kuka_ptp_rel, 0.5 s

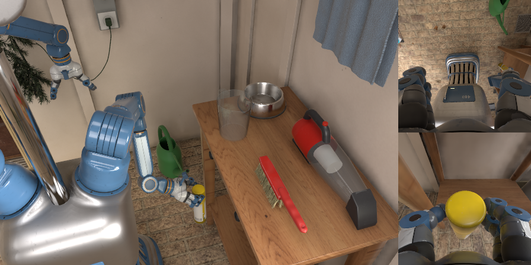R joints 17 103 -26 105 -114 64 -53, 169 -434 470, -9 -87 -48, -100 10 1, 50, tips 0 -36 116, 15 36 117, -15 36 117. L joints -38 41 -10 95 -13 56 128, 446 -46 890, 0 0 -100, 0 -100 0, 115, tips 0 72 116, 15 -71 117, -15 -71 117. Torso joints 53. Camera -704 -246 1602, 72 -17 -67, -26 -96 -4

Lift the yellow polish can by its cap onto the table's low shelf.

R: PTP_REL {A1 13.74, A2 2.71, A3 -9.58, A4 -12.70, A5 -7.62, A6 -7.39, A7 -0.55}
R: GRIP(34.8)
L: PTP_REL {A1 0.00, A2 -0.10, A3 0.01, A4 -0.06, A5 0.02, A6 0.15, A7 -0.04}
SET_torso({t1 -1.1})
